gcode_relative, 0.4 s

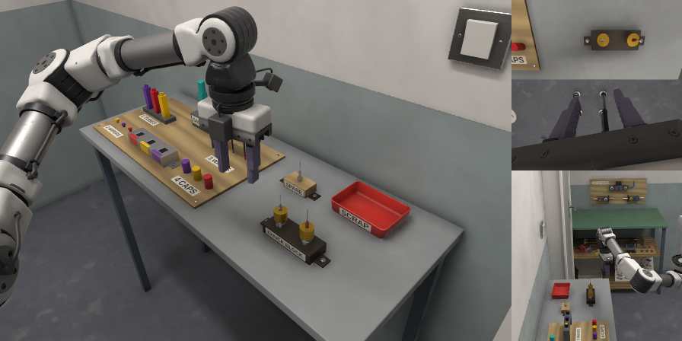R 637 -89 199, -2 0 -100, 22 -97 -1, 52. Base. Camera 314 -517 566, 53 63 -57, 74 -67 -5

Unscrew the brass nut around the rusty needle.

G91 G1 X52.8 Y-53.0 Z-26.5 A-0.7 B-0.2 C-30.3 S44.3
